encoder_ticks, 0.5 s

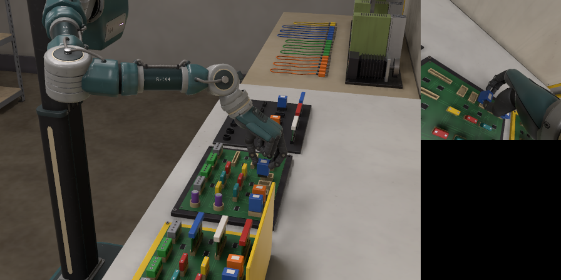R joints 65 63 -73 92 59 -53 34, 616 -317 96, 0 0 -100, 100 1 0, 22, tips 15 27 124, 24 65 125, 6 65 125, -10 43 56, -22 41 51. Torso joints 770. Base. Camera 792 -1431 697, -24 87 -44, 96 26 0
2790,2766,1217,3094,2715,1446,2440,22,15,27,124,24,65,125,6,65,125,-10,43,56,-22,41,51,770,0,0,2048

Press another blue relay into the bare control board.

2766,2771,1216,3056,2726,1492,2405,8,17,50,117,22,54,122,5,53,121,-10,42,56,-21,41,51,770,0,0,2048
